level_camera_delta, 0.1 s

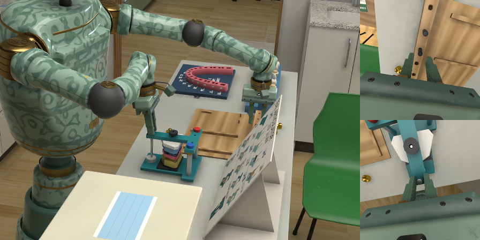R -50 844 1665, 17 98 -4, -21 0 -98, 19. L 299 880 1831, 0 100 0, -98 0 20, 28. Base. Camera 974, 2 44 90, 100 -4 0

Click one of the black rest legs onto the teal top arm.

R500500500 L500506500500500500500 B500500500
